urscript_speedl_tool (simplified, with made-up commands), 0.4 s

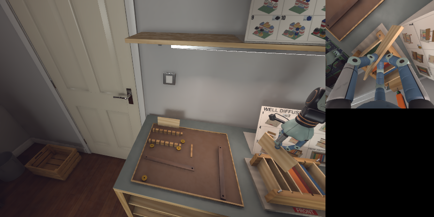R 532 492 368, -4 100 3, 98 3 22, 3, tips 0 -13 146, 7 5 145, -5 5 146. Base. Camera 1573, 0 60 80, 100 0 0

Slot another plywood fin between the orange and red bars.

speedl(in_tool([-0.159, 0.143, 0.007, 0.04, -0.03, 0.62]), a=5)
rq_move(254)
set_thumb([0.000, 0.000, 0.000])
set_index([0.000, 0.000, 0.000])
set_middle([0.000, 0.000, 0.000])
set_base([0.000, 0.000, 0.000])
